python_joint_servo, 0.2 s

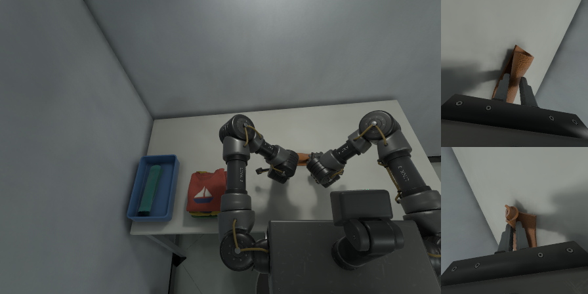R joints 100 -5 -129 116 -77 -54 129, 545 -59 30, 78 7 -63, -63 0 -78, 8. L joints 102 5 -127 121 -71 -52 118, 544 100 38, 73 -6 -68, 69 0 73, 22. Torso joints 634. Base. Camera -62 203 1074, 55 14 -83, 5 -99 -14
right.servo_j([1.740, -0.093, -2.256, 2.032, -1.341, -0.939, 2.248])
right.gripper.move(0.008)
left.servo_j([1.775, 0.081, -2.220, 2.116, -1.234, -0.904, 2.064])
left.gripper.move(0.022)
torso.move(0.634)
base.move(0.000, 0.000, 0.000)

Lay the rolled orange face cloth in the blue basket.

right.servo_j([1.739, -0.093, -2.257, 2.031, -1.342, -0.941, 2.249])
right.gripper.move(0.004)
left.servo_j([1.801, 0.116, -2.175, 2.128, -1.205, -0.786, 2.001])
